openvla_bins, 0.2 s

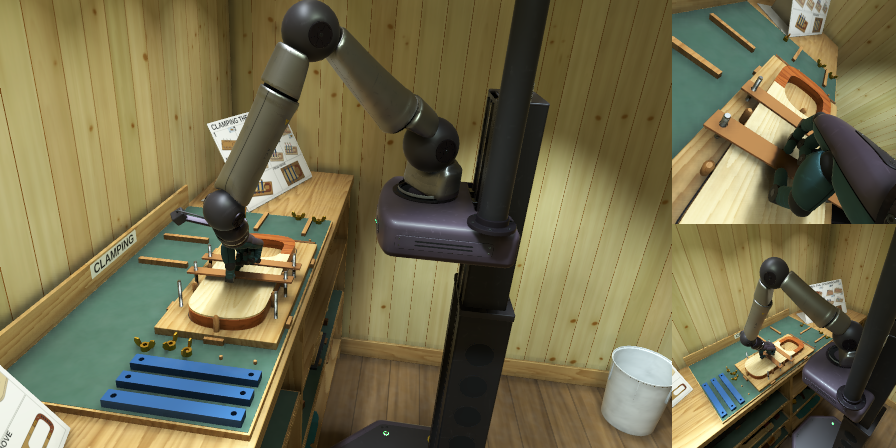R -221 116 1139, -8 91 40, 14 -39 91, 12, tips 17 28 107, 17 64 108, 6 45 63, -10 42 56, -22 41 51. Base. Camera 647, 5 -91 -41

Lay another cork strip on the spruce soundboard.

128 131 129 128 128 128 0 128 128 128 128 129 128 128 128 128 128 129 128 128 128 128 128 128 128
